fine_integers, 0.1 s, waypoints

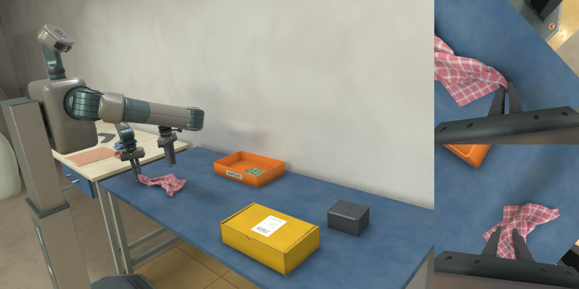R 529 0 110, 3 0 -100, -89 -45 -3, 32. L 399 165 37, 9 -1 -100, -78 62 -7, 10. Base. Camera -361 -1502 751, 60 74 -31, 75 -66 -11
52942,24,10959,-26563,16410,-454,3204,39900,16522,3679,-13425,27553,-678,983,0,0,0

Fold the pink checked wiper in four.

54629,3938,10011,-28469,12861,-382,3204,39906,16502,3682,-13429,27553,-664,590,10,79,-2
